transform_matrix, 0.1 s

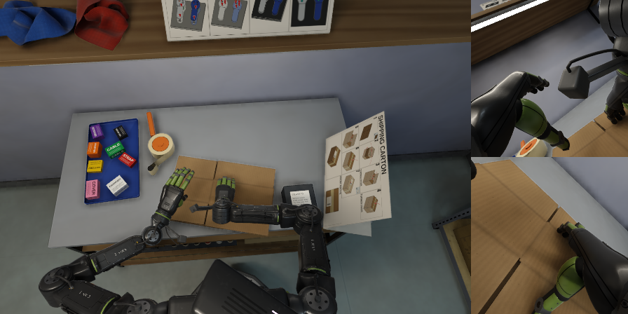R 471 11 8, 2 -1 -100, 99 -11 2, 96, tips 15 -36 106, 21 130 107, 3 131 108, -12 131 104, -31 125 83. L 490 132 154, 72 -40 -57, -50 27 -82, 96, tips 15 12 123, 21 -106 124, 4 -106 125, -13 -107 122, -28 -104 102. Base. Camera 66 -8 1237, 44 -4 -90, -7 -100 1
right matrix: 0.110 0.994 0.018 0.471 0.994 -0.110 -0.010 0.011 -0.008 0.019 -1.000 0.008; gripper: 0.096; thumb: 0.015 -0.036 0.106; index: 0.021 0.130 0.107; middle: 0.003 0.131 0.108; ring: -0.012 0.131 0.104; little: -0.031 0.125 0.083
left matrix: -0.485 -0.498 0.718 0.490 -0.874 0.274 -0.401 0.132 0.003 -0.823 -0.569 0.154; gripper: 0.096; thumb: 0.015 0.012 0.123; index: 0.021 -0.106 0.124; middle: 0.004 -0.106 0.125; ring: -0.013 -0.107 0.122; little: -0.028 -0.104 0.102
base: 0.000 0.000 0.000

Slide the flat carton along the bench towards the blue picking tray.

right matrix: -0.021 1.000 0.018 0.440 1.000 0.021 -0.009 0.007 -0.009 0.018 -1.000 0.000; thumb: 0.015 -0.033 0.109; middle: 0.005 0.127 0.111
left matrix: -0.485 -0.499 0.718 0.490 -0.874 0.275 -0.400 0.132 0.002 -0.822 -0.570 0.154
